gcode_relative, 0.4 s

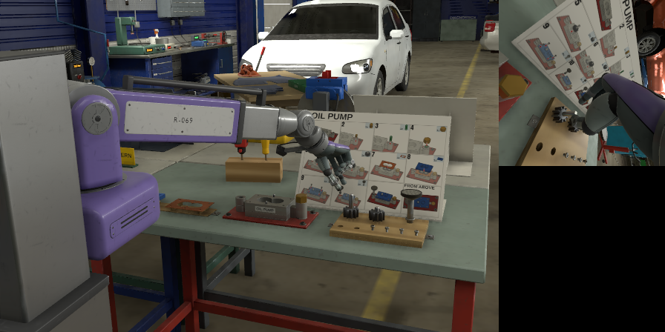R 649 -371 115, 0 -41 -91, 98 -17 8, 10, tips 15 27 122, 15 68 123, 6 37 87, -8 31 78, -18 32 70. Base. Camera -775 -639 563, 90 34 -27, 34 -94 -3

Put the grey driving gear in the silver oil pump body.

G91 G1 X2.1 Y-18.0 Z-5.3 A-3.1 B3.6 C15.0 S10.3
